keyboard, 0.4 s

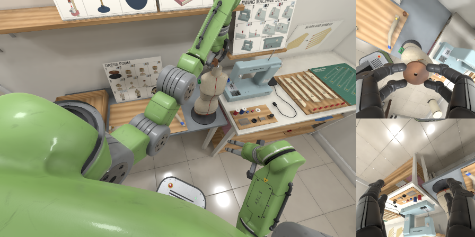R 300 567 170, 15 93 34, -92 0 40, 126, tips 18 -74 147, 18 74 147, -18 74 147, -18 -74 147. L 167 383 548, 7 99 13, 75 -14 65, 35, tips 18 26 130, 18 -25 130, -18 -24 130, -18 25 130. Base. Camera 1595, 0 85 52, 100 0 0

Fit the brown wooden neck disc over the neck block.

L> d31 f2 w5 k7 e4 j4 x15
